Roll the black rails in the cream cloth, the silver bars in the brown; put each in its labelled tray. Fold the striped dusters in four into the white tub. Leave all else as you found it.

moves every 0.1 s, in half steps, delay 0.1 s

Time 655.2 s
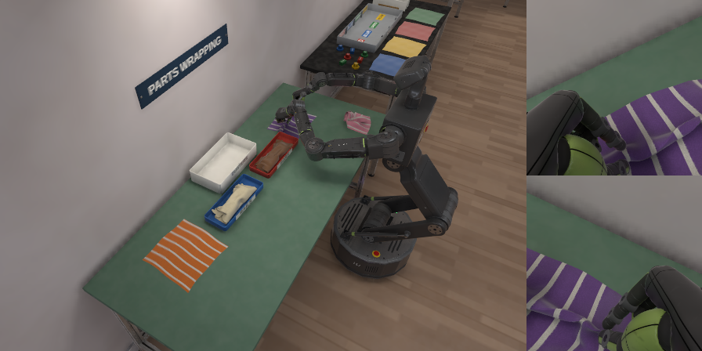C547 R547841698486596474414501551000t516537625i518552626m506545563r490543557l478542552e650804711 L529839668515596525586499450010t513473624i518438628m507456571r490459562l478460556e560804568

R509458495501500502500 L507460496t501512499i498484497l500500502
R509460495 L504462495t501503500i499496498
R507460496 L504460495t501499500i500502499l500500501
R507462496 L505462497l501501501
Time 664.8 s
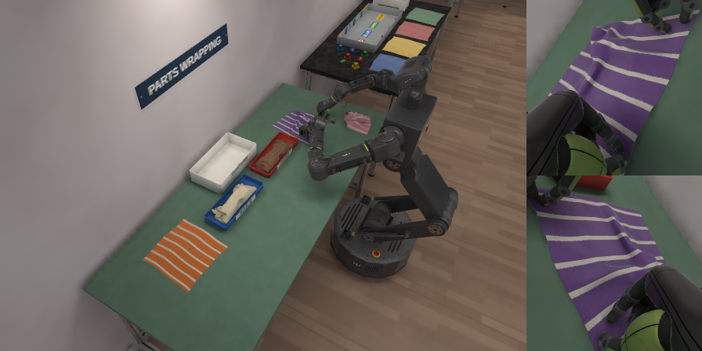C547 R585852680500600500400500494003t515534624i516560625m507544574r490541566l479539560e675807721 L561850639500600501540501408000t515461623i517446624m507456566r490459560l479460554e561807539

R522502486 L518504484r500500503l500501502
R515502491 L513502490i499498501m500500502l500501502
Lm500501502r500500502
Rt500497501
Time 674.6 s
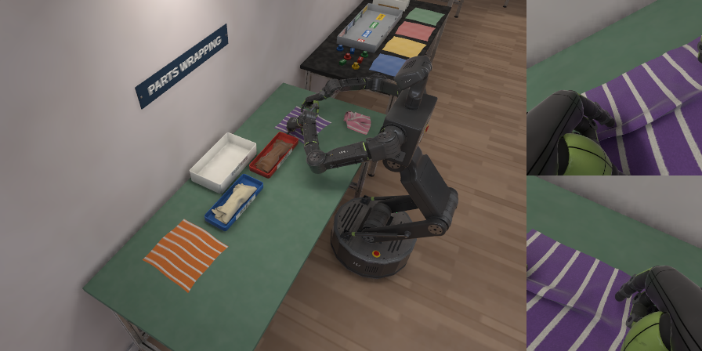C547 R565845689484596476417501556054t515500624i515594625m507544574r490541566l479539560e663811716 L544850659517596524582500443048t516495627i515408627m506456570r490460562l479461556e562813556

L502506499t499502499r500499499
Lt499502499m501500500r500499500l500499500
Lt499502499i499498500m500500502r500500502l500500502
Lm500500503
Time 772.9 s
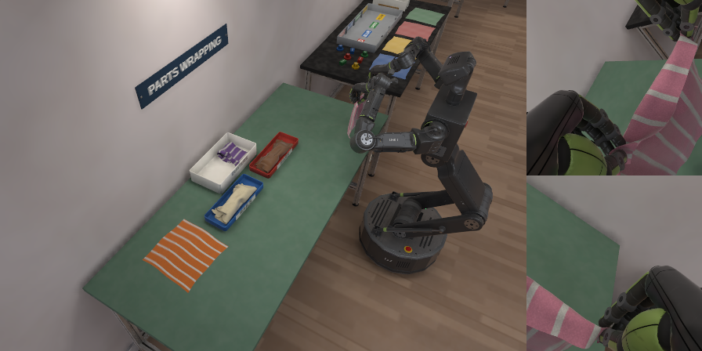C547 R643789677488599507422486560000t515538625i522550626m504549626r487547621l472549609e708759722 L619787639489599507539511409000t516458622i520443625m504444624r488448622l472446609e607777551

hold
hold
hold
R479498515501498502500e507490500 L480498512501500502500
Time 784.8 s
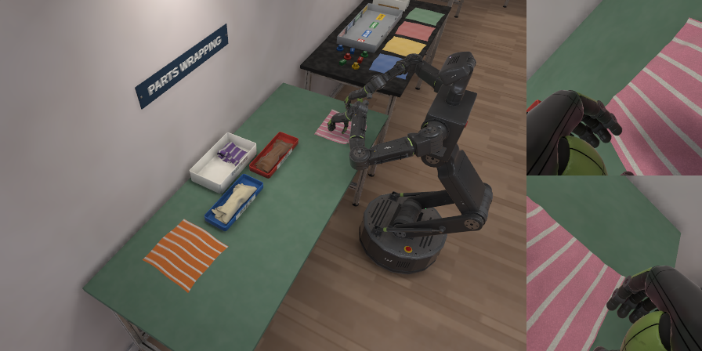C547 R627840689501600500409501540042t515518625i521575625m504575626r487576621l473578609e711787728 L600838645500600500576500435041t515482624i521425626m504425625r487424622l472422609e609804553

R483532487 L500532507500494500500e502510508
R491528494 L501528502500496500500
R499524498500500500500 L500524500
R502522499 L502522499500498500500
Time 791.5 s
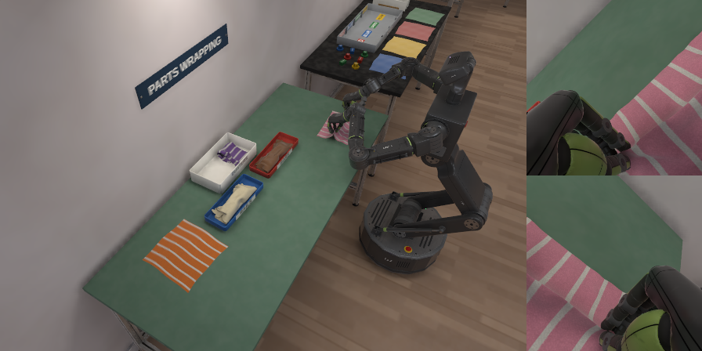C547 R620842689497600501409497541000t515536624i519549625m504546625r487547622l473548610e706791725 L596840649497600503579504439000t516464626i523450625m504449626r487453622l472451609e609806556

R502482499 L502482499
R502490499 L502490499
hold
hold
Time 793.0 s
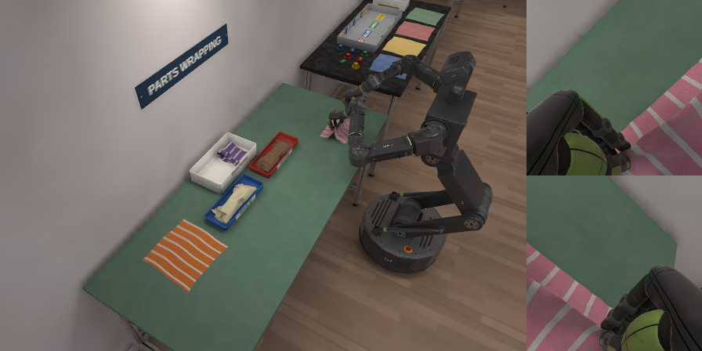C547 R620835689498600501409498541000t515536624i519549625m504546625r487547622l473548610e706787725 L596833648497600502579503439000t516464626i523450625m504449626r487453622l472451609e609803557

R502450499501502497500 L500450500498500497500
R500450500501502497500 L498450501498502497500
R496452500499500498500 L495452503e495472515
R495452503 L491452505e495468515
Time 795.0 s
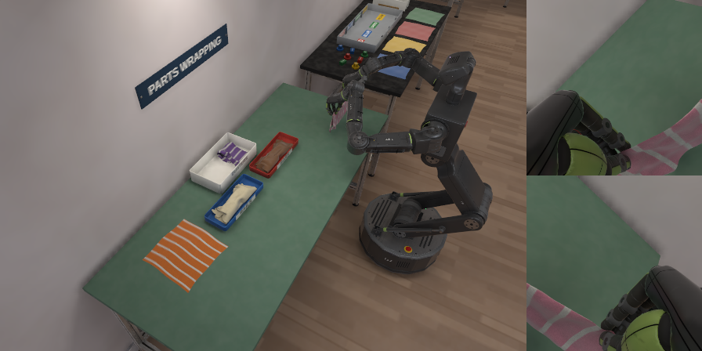C547 R616813691500600500409500541000t515536624i519549625m504546625r487547622l473548610e702776723 L592811651500600500578500438000t516464626i523450625m504449626r487453622l472451609e606791564

hold
hold
hold
hold
hold
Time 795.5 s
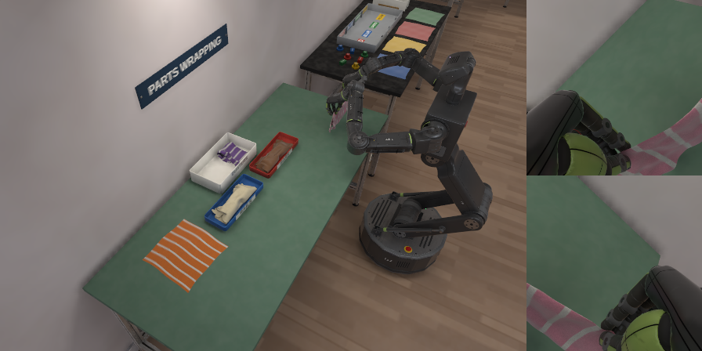C547 R616813691500600500409500541000t515536624i519549625m504546625r487547622l473548610e702776723 L592811651500600500578500438000t516464626i523450625m504449626r487453622l472451609e606791564

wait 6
R487496510501500502500 L486498508500500504500
R470498520503500505500e489496493 L471498518501500506500
R460500527504500507500 L461500524504498507500
R460500527505500509500 L458502523505500509500
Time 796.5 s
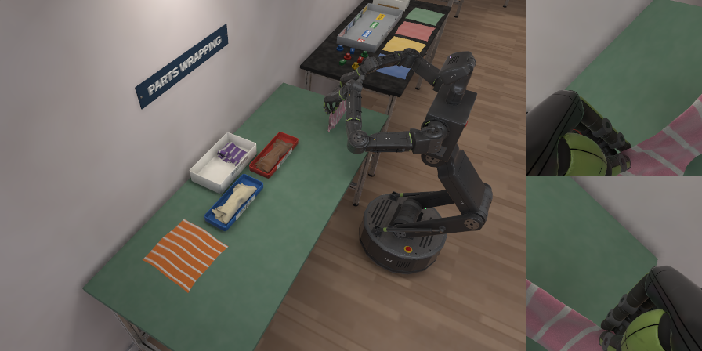C547 R611813694498600502409497541000t515536624i519549625m504546625r487547622l473548610e701775722 L588811654497600501578503438000t516464626i523450625m504449626r487453622l472451609e606790565

R472504519504502510500 L470504516505500509500
R489504509505502509500 L488504507505500509500
R503510498504500507500 L505510497504500507500
R515518491503500505500 L515516491503500505500
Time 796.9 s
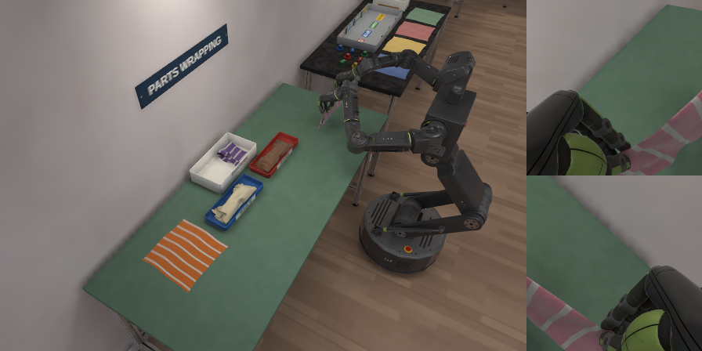C547 R606814698492600505410490541000t515536624i519549625m504546625r487547622l473548610e700777721 L582813657491600504578509438000t516464626i523450625m504449626r487453622l472451609e607792567

R522524489502500503500 L520524487503500505500
R524526485502500503500 L524526485503500505500
R526528484502500503500 L526526484502500503500
R526526484502500503500 L525524483502500503500
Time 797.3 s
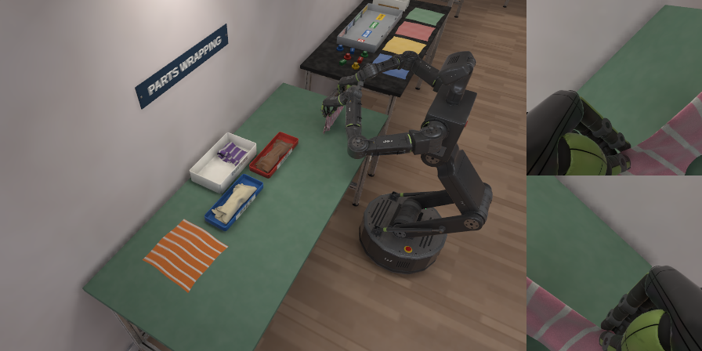C547 R610820695489599507410487541000t515536624i519549625m504546625r487547622l473548610e702780723 L586818655488599507577514438000t516464626i523450625m504449626r487453622l472451609e607796562

R526522484502500503500 L526524484
R527522486 L527522483501500502500
R528522485501500502500 L529522482501500502500e503510482
R529524482501500502500 L527522483e502508480
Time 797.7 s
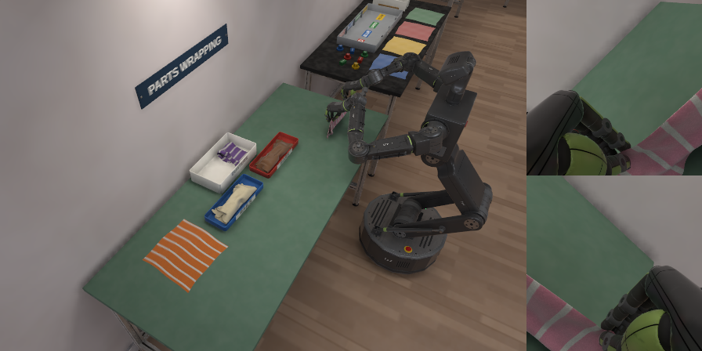C547 R616825692487599508410485541000t515536624i519549625m504546625r487547622l473548610e705783725 L591824651486599508577516438000t516464626i523450625m504449626r487453622l472451609e608799558

R527524483501500502500e509508504 L527522483501500502500
R526524484502500503500 L527524483502500503500
R526522484 L527522483
R527524483501500502500 L527524483501500502500
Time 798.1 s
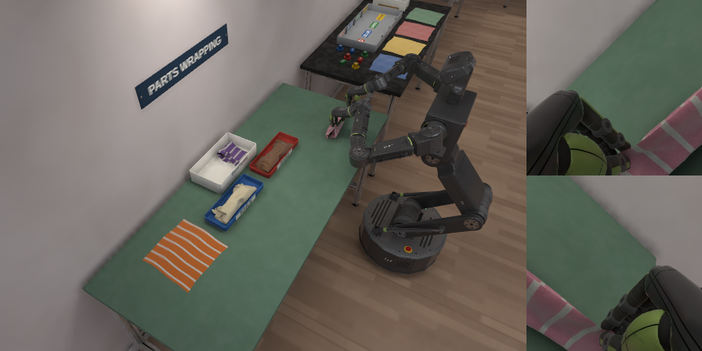C547 R621831688484598509411482541000t515536624i519549625m504546625r487547622l473548610e708786726 L597829648484598509577518439000t516464626i523450625m504449626r487453622l472451609e608802554

R526526484501500502500 L526524484501500502500
R526526484504500502500 L526526484501500502500
R524526485 L526524484502500503500
R524524485502500503500 L524524485502500503500
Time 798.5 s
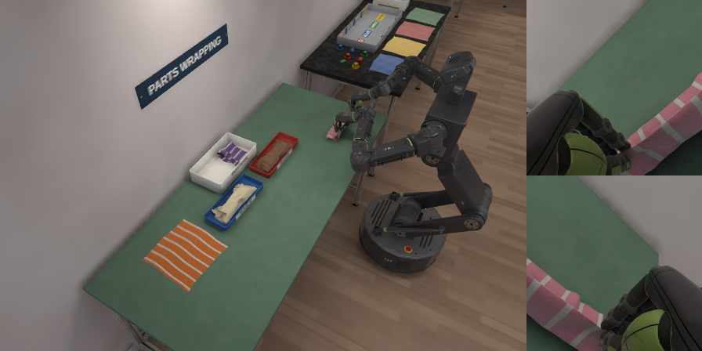C547 R627837685483598511411480540000t515536624i519549625m504546625r487547622l473548610e709790727 L602835644482598510577520439000t516464626i523450625m504449626r487453622l472451609e610806551

R524524485 L522524486502500503500
R523524488502500503500 L523524488
R520524488502500503500e502512499 L522522486502500503500
R519522489 L520522487
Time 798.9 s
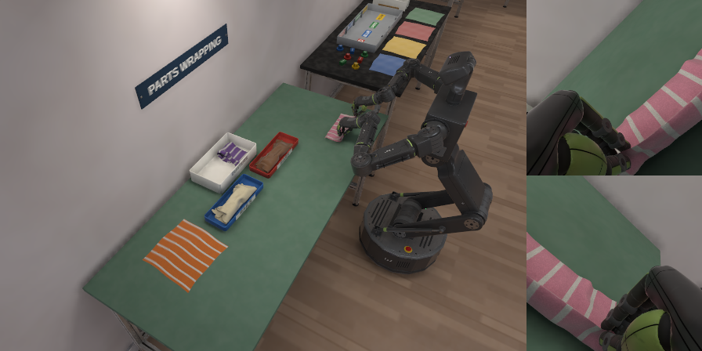C547 R631843682480597512411477540000t515536624i519549625m504546625r487547622l473548610e710794727 L607841642480597512576523439000t516464626i523450625m504449626r487453622l472451609e611810548

R519520489501500502500 L519520489501500502500
R517520490 L515518491
R512514493 L512514493
R507508496 L509508495
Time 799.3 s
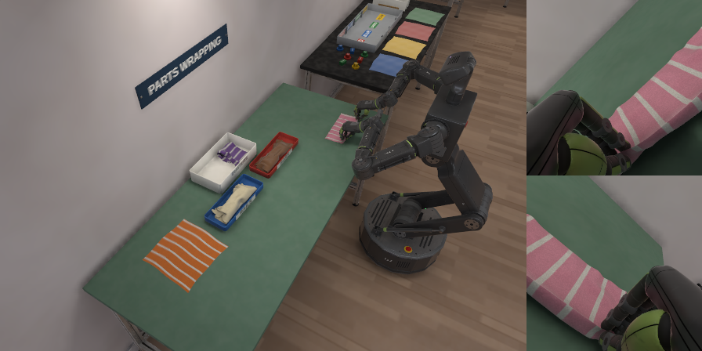C547 R635847680479597513412476540000t515536624i519549625m504546625r487547622l473548610e711797727 L611846639479597512576524439000t516464626i523450625m504449626r487453622l472451609e613813546

R505504497 L505502497
hold
hold
hold
R503496498499500498500t502515495l500501500 L503498498499500498500t501479492i497511496r500499500l500499500
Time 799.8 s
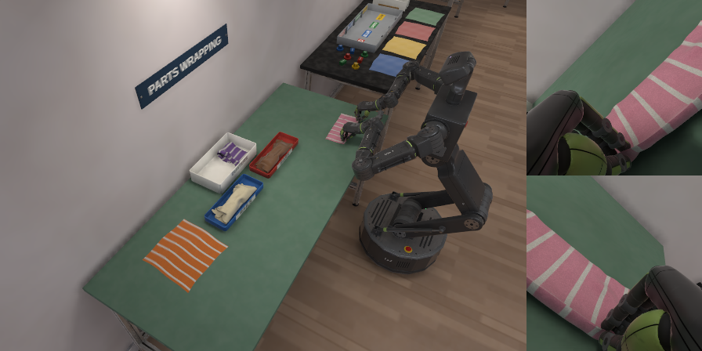C547 R635848680480597512412476540000t515536624i519549625m504546625r487547622l473548610e711798727 L611846639479597512576524439000t516464626i523450625m504449626r487453622l472451609e613814545

R506496499498500497500t501507497i502499499m500505500r499508501l499505500 L505498497497500495500t500489496i498502499m500499499r499492501l498493501
R508498498497498495500t501493500i502516502m500517501r499521502l497518501 L507498496497500495500t499506499i498486501m500486500r499479502l498482502
R507498496497498495500t500484501i502524501m500529502r499528501l499524500 L510498496497500495500t499517499i499476501m500481500r498472501l500476500
R509496495496500493500t500481501m500522500r500520500l500519500 L511496495496500493500t500520499i499475499m500478499r500481499e495490503
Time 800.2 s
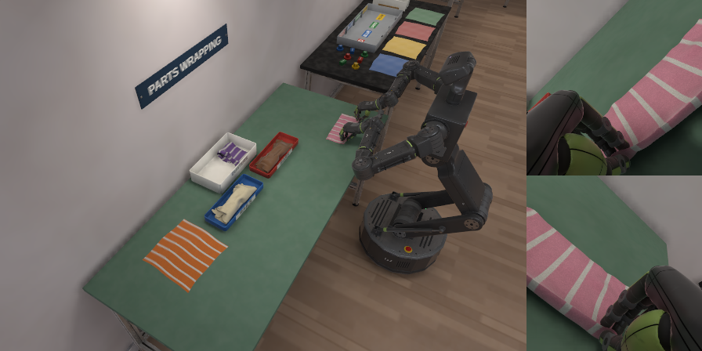C547 R636848679482598511411480540006t515534623i521556626m504556625r486560623l471559610e711797727 L612847638482598510577520439005t515464624i522445626m504442626r486440623l470440611e613813546

R510496494496500493500t500487501i500515499m500514500r501511498l501510499 L510496494496500493500t500514500i499484499m500486499r502490498
R510498494496500493500t500495500i500506499m500504499l501507499 L510498494496500493500m500493499l501493499
R512498493496500493500r501501499 L510498494496500493500
R512496493496500493500 L510496494496500493500r500499500
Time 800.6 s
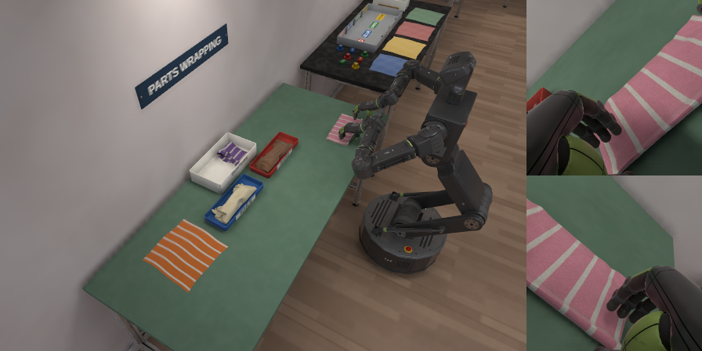C547 R638848678488599508410486541041t515518624i521575625m504575625r487576622l472575609e711796727 L614846637487599507577514438042t515482624i521425626m504424625r488425622l472424609e613812546

R510494494496500493500 L510494494496500493500l500499500
R509490495496500493500 L510490494496500493500
R509486495497500495500 L509486495496500493500
R508490498498500497500
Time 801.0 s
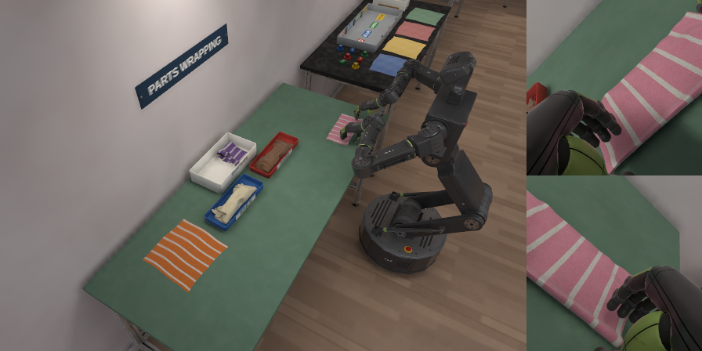C547 R640847677493600504409491541041t515518624i521575625m504575625r487576622l472577609e711795727 L616845636493600504578508438042t515482625i521425626m504424625r488424622l472422609e612811546

L504496500
hold
L502498499
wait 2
R498482501499496498500 L497480499499506498500t500505500i500495500m500495500r500495500l500495500
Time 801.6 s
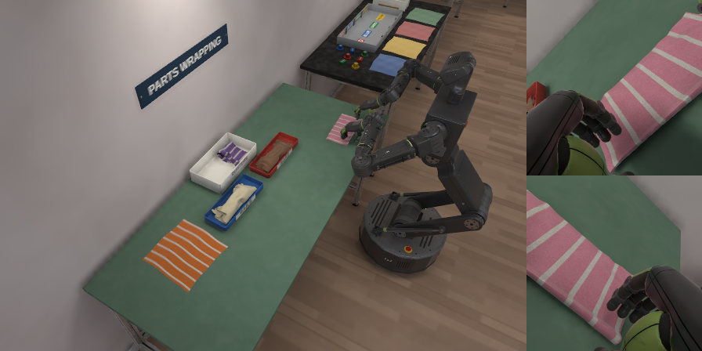C547 R641846676494600504409493541041t515518624i521575625m504575625r487576622l472578609e711795727 L617845635494600503578507438042t515482625i521425626m504424625r488424622l472422609e612810547

R494464506499490494500e507470507 L493462500497512495500
R492454510496484490500e509460506 L489454502496516493500
R491454512495478491500e516466507 L489456502493520493500
R492460514497476495500e522476510 L489466505497526495500
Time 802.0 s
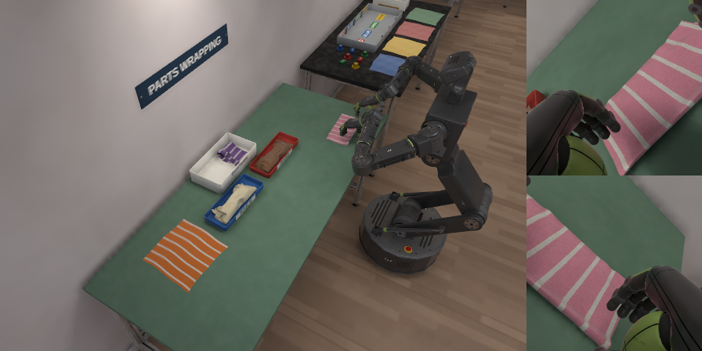C547 R640840678498600502406497535041t515518624i521575625m504575625r487576622l472578609e713789728 L616838636497600502573503432051t515486625i521420626m504420625r487420622l472417609e611806546

R493470516499474498500e525480510 L490478506499530498500
R494478518500472500500 L491488508500530500500
R496480521500472500500 L489488509502530499500
R497482523498472501500 L489490509502530499500
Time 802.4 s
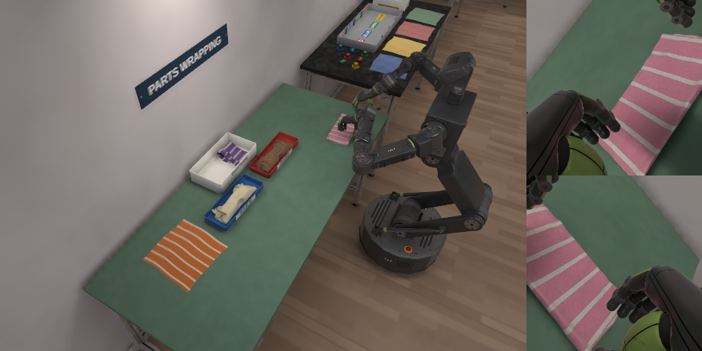C547 R638834681500600501401500515041t515518624i521575625m504575625r487576622l472578609e718785731 L613833637500600500557500418052t515487625i521420626m504419625r487420622l472417609e610802543

R498482524498474501500 L490490511500530500500
R501484525500474500500 L490492511500530500500
R503486528500472500500 L490492511501530502500
R503488531500472500500 L491492512501530502500
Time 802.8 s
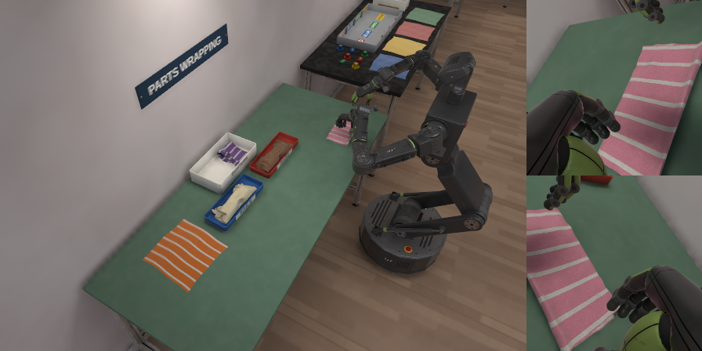C547 R637830687500600500400500494041t515518624i521575625m504575625r487576622l472578609e724784732 L610832640500600500536500407052t515487625i521420626m504419625r487420622l472417609e610801543

R503488531500472500500 L491492515500530500500e496490512
R505490532500472500500 L490494518500530500500
R507492535500472500500 L490496518500532500500
R507494538500472500500 L490498518500532500500
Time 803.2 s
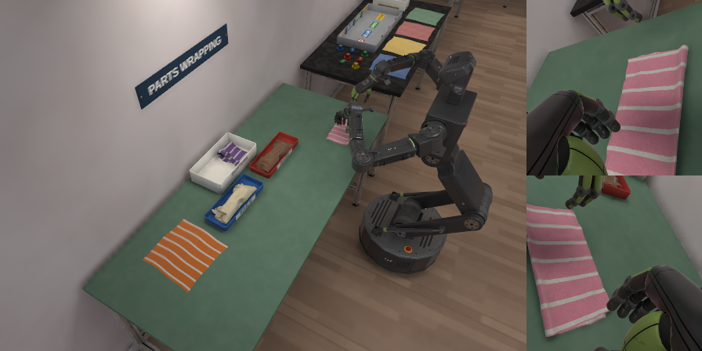C547 R638828694500600500404500473041t515518624i521575625m504575625r487576622l472578609e729784733 L608830643500600500514500401052t515487625i521420626m504419625r487420622l472417609e609800545

R507496538500474500500 L491496520502528499500
R508496528500480500500 L493496516502522499500
R507496519501486502500 L497498511500516500500
R504498510501492502500
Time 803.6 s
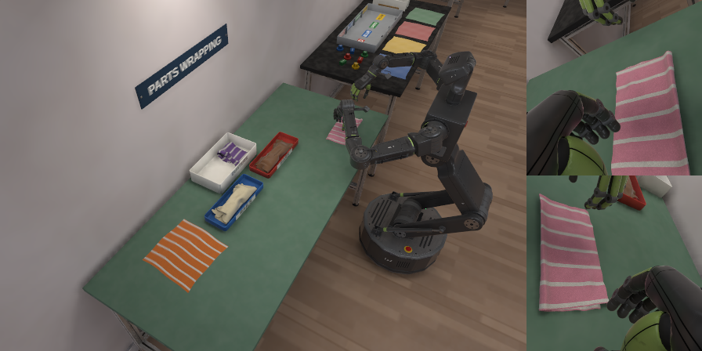C547 R639828702500600500410500456041t515518624i521575625m504575625r487576622l472578609e732785734 L606830647500600500492500400052t515487625i521420626m504419625r487420622l472417609e608800550

L502498499501502502500
hold
L501498497500500500500
L503500501
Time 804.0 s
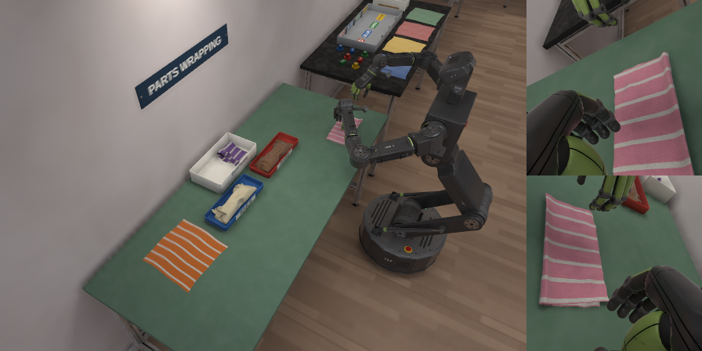C547 R639828703500600500412500452041t515518624i521575625m504575625r487576622l472578609e732785734 L606830648500600500489500401052t515487625i521420626m504419625r487420622l472417609e608800551

R502498499 L510506513500506500500
L518516526500514500500
L527524537500522500500
L532530544500528500500
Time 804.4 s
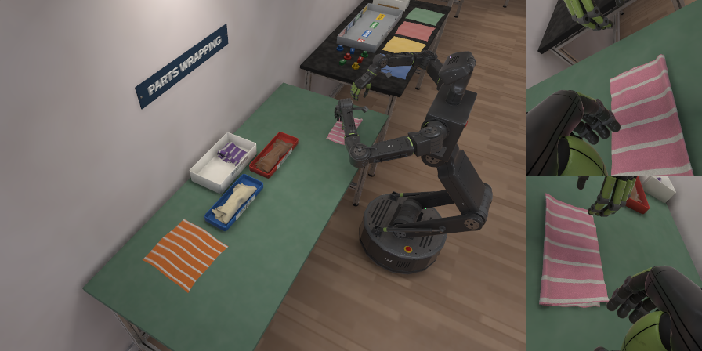C547 R639828703500600500412500452041t515518624i521575625m504575625r487576622l472578609e732785734 L607832651500600500484500401052t515487625i521420626m504419625r487420622l472417609e608801555

L530530542502528499500
L526530535502528499500
L520528525500528500500
L515526517500526500500
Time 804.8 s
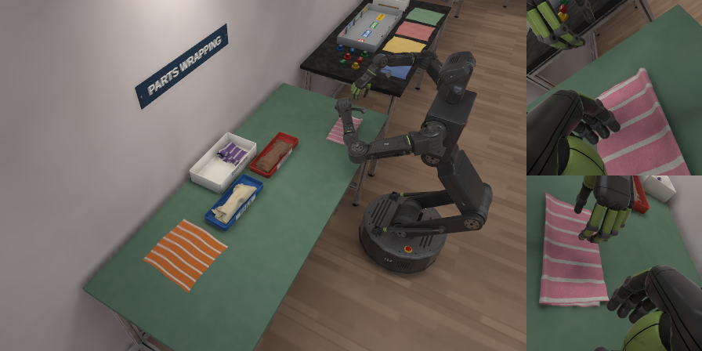C547 R639828703500600500412500452041t515518624i521575625m504575625r487576622l472578609e732785734 L614839661501600500463500407052t515487625i521420626m504419625r487420622l472417609e609806565

L511524510502516499500
L505524504
L504522502
L503520501
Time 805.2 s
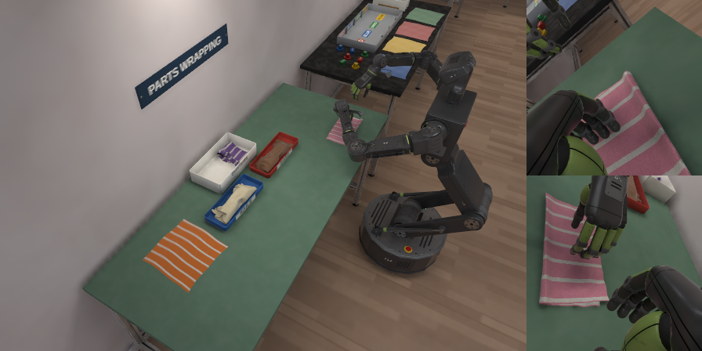C547 R639828703500600500412500452041t515518624i521575625m504575625r487576622l472578609e733785734 L616845664501600500451501413052t515487625i521420626m504419625r487420622l472417609e610809570

L502514499
L502508499
L502504499
L501500497
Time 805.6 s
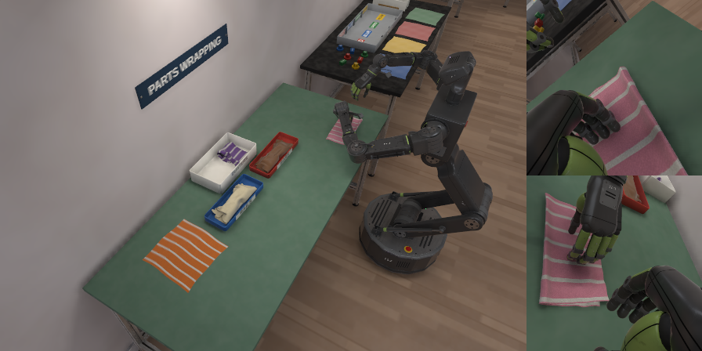C547 R639828703500600500412500452041t515518624i521575625m504575625r487576622l472578609e733785734 L616849664501600500452501413052t515487625i521420626m504419625r487420622l472417609e611811570

hold
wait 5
L498498497
hold
L501496497
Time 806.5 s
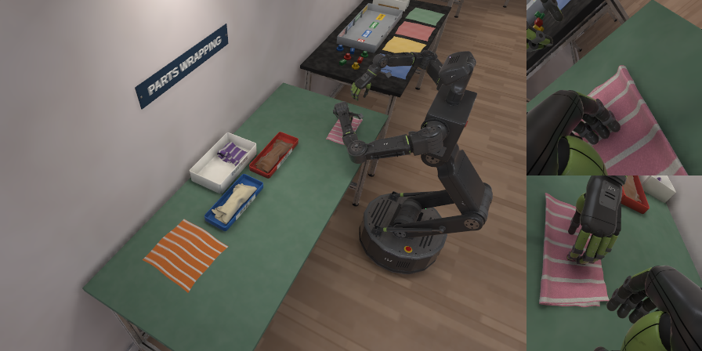C547 R639828703500600500412500452041t515518624i521575625m504575625r487576622l472578609e733785734 L616849664501600500452501412052t515487625i521420626m504419625r487420622l472417609e611811570

hold
L502500499
L502504499
L501506497
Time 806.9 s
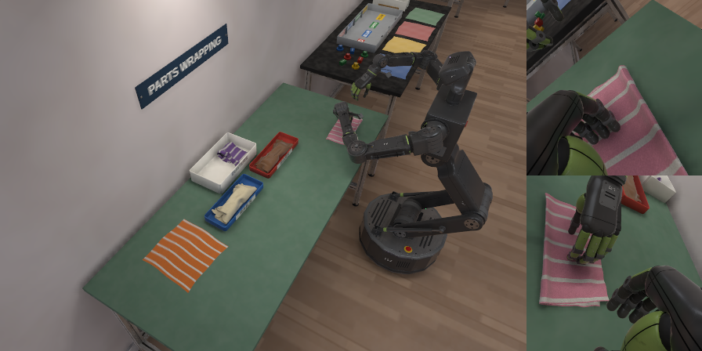C547 R639828703500600500412500452041t515518624i521575625m504575625r487576622l472578609e733785734 L616849664501600500452501412052t515487625i521420626m504419625r487420622l472417609e611811570

L501506497
L501506497
L501508497
hold
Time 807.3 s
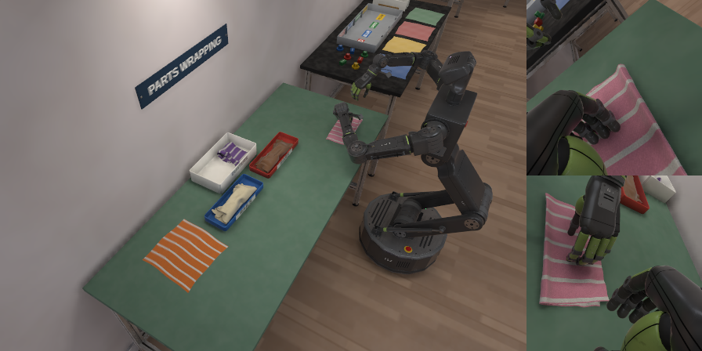C547 R640828703500600500412500452041t515518624i521575625m504575625r487576622l472578609e733785734 L616850664501600501452501412052t515487624i521420626m504420625r487420622l472417609e611811570

hold
Lm500500501
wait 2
L501508497t500494500i500505500m500505500r500505500l500506500
L502508499498500501500t500495500
L503508501i500505500m500505500r500505500l500506500
L504506500t500495500i500505500m500505500r500505500l500506500
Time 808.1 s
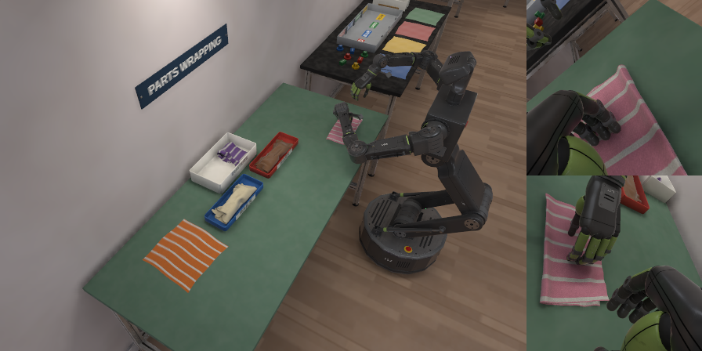C547 R639828703500600500412500452041t515518624i521575625m504575625r487576622l472578609e732785734 L616850664500600501452501412047t515485625i521423626m504423625r487423622l472422609e611811570

L504508500i500505500m500505500r500505500l500506500
Lt500495500i500505500m500505500r500505500l500506500
L502508499t500495500i500505500m500505500r500505500l500505500
L503506501t500495500i500505500m500505500r500505500l500505500
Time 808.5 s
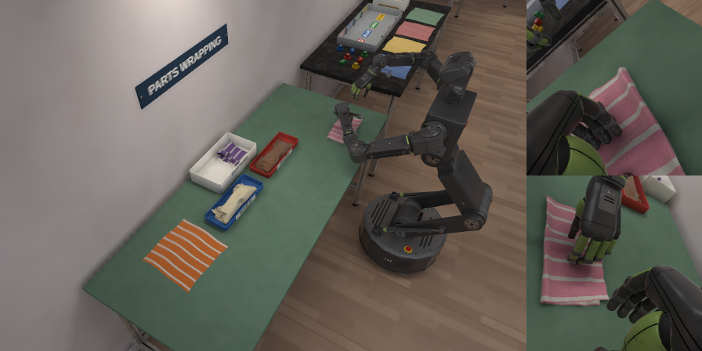C547 R639828703500600500412500452041t515518624i521575625m504575625r487576622l472578609e732785734 L616850665500600501452501412039t515482625i521428625m504428625r488429622l472429609e611811571

L504508500t500494500i500505500m500505500r500505500l500505500
L504508500t500494500i500505500m500505500r500505500l500505500
L504508500502500499500t501494500i500505500m500505500r500506500l500505500
L503508501t501493500i500505500m500505500r500506500l501505500
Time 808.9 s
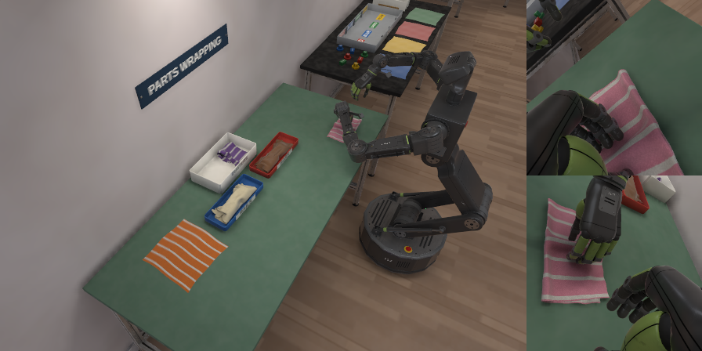C547 R639828703500600500412500452041t515518624i521575625m504575625r487576622l472578609e732785734 L617850666500600501452501412029t514478625i521433625m504434625r488435622l472435609e611811572

L503508501t501493500i500506500m500505500r500506500l501505500
L505508501t501493500i500506500m500505500r500506500l500505500
L505508501t501493500i500506500m500505500r500506500l500505500
L504506500501502497500t501493500i500506500m500505500r500506500l500505500
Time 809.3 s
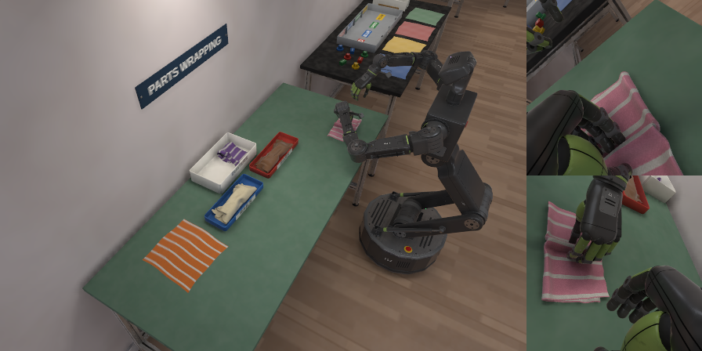C547 R639828703500600500412500452041t515518624i521575625m504575625r487576622l472578609e732785734 L617850667500600501452501412016t514472625i521440626m504440625r487442622l473441609e612811572

L504506500t501492500i500506500m500505500r500506500l500505500
L503508501502500499500t501494499i500507499m500505500r500506500l500505500
L504508502t501497499i500508499m500506500r500505499l500505500
L505508501502500499500i500508498m500506499
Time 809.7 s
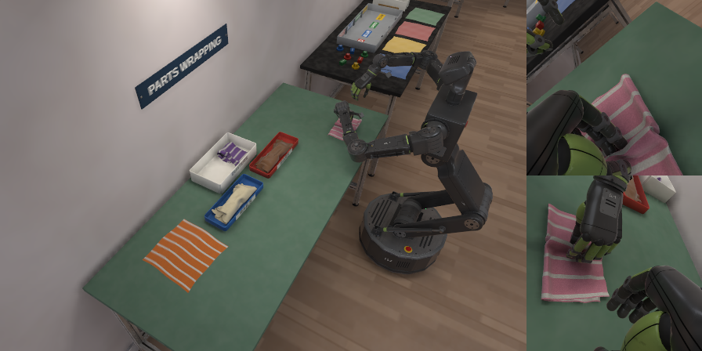C547 R639828703500600500412500452041t515518624i521575625m504575625r487576622l472578609e732785734 L618850668501600502451502413008t514468626i521445626m504445626r487450622l472447609e612812573

Li500507498m500507499
Lt501490498i499504499m500502499r500501500
L501506497t502483496i499506498m501502498
Lt503477493i499509496m501503497
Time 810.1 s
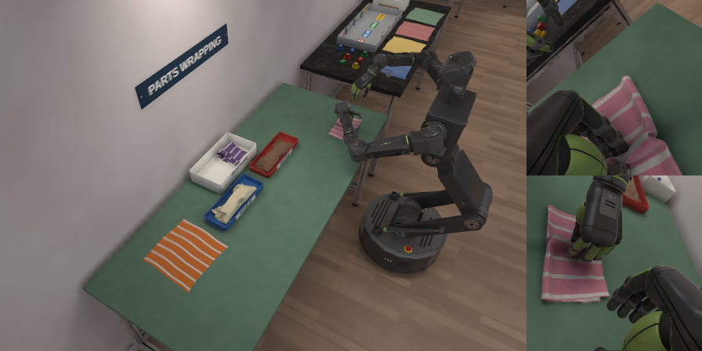C547 R639828703500600500412500452041t515518624i521575625m504575625r487576622l472578609e732785734 L618850668501600503452503413004t514470625i522450626m504451626r487453621l472451609e612812573

Lt503478493i499510496
hold
L503506498t503480493
hold
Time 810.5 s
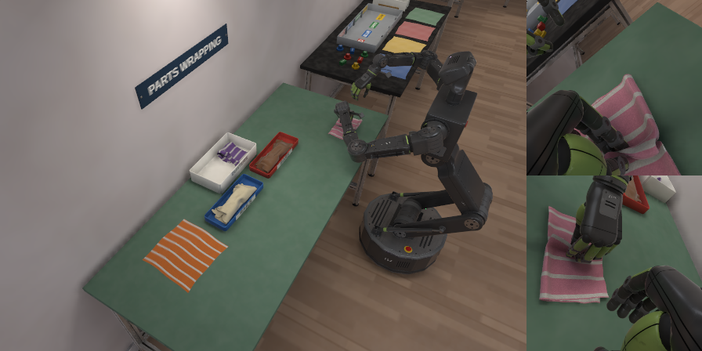C547 R639828703500600500412500452041t515518624i521575625m504575625r487576622l472578609e732785734 L618850668501600503452503413000t514464625i521449626m504450625r487453621l472451609e612812573

L501506497
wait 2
L501494497
L501480497
L501462497
L502448496
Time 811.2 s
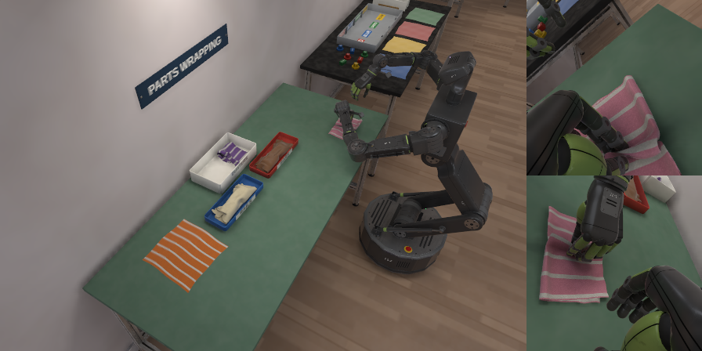C547 R639828703500600500412500453041t515518624i521575625m504575625r487576622l472578609e732785734 L618848668502600503452503413000t514464625i521449626m504449625r487453621l472451609e612811573

L501442497
L501444497
L500442500500498500500
L499440498499494498500
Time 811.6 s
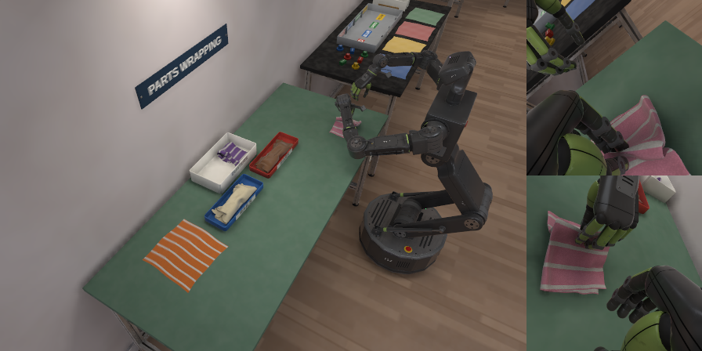C547 R639828703500600500412500453041t515518624i521575625m504575625r487576622l472578609e733785734 L618837668502600503451503413000t514464625i521449626m504449625r487453621l472451609e610806574

L498436497498492501500
L494434494498490501500
L493436493498490501500e492458502
L491440494497490502500
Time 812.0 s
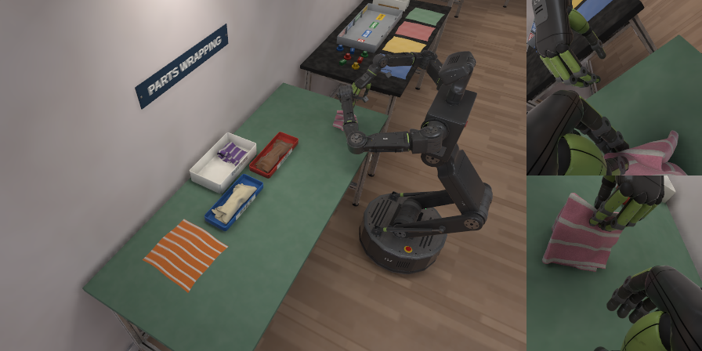C547 R639828703500600500412500453041t515518624i521575625m504575625r487576622l472578609e733785734 L617823668501600502457502410000t514464625i521449626m504449625r487453621l472451609e609799575

L490450492497486502500
L487462489498480501500
L482470485500474500500
L477472481500470500500
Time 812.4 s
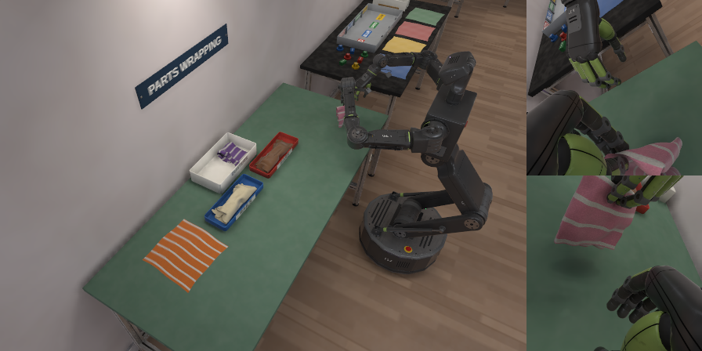C547 R639828703500600500412500453041t515518624i521575625m504575625r487576622l472578609e733785734 L615813666500600500467500406000t513464625i521449626m504449625r487453621l472451609e607792574

L472476477500466500500
L468480475500466500500
L464482472500466500500
L463482471500468500500
